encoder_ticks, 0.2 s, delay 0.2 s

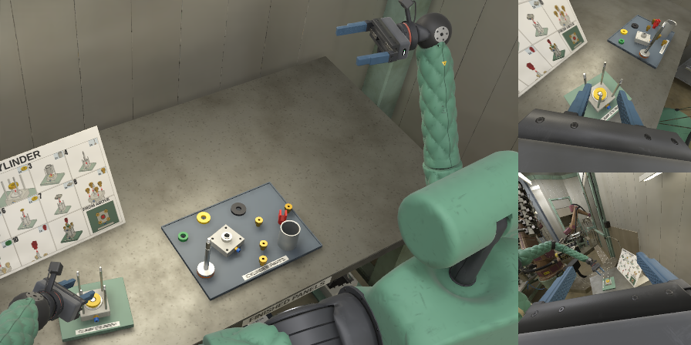R joints 42 18 1 111 -79 86 -24, 730 -159 681, 7 99 -7, 100 -8 -5, 110. L joints 22 87 -59 108 148 -19 87, 610 520 164, 52 -60 -61, -78 -62 -6, 47. Torso joints 833. Base. Camera -383 644 1656, 60 -33 -73, -37 -92 12
2527,2250,2057,3311,1153,3026,1772,110,2297,3038,1374,3276,3731,1828,3039,47,833,0,0,2048

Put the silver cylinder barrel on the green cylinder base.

2527,2250,2056,3310,1153,3026,1772,110,2357,3044,1361,3362,3307,1830,3194,47,833,0,0,2048
